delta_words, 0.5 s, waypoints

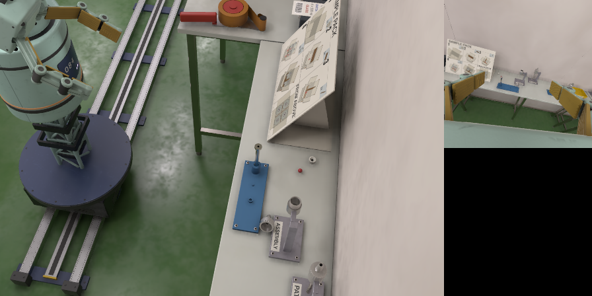R -234 702 694, 86 47 -20, -16 -12 -98, 176. Camera 1172, 0 82 57, 100 0 0

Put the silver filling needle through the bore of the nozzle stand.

R right 19 down 15 away 3 close 40
